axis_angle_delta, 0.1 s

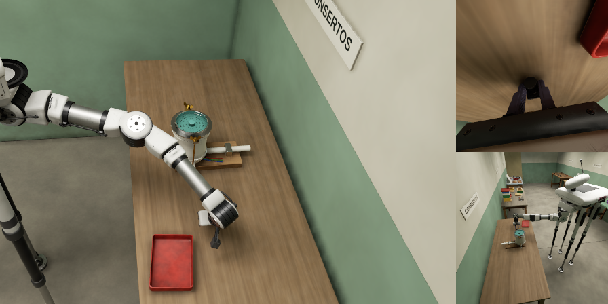R 686 -436 19, 18 47 -86, -94 35 0, 26. Base. Camera 182 -1041 1200, 45 52 -73, 83 -54 13

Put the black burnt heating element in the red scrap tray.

position: 0.0 0.0 0.0; gripper: 0.0
base: 0.0 0.0 0.0
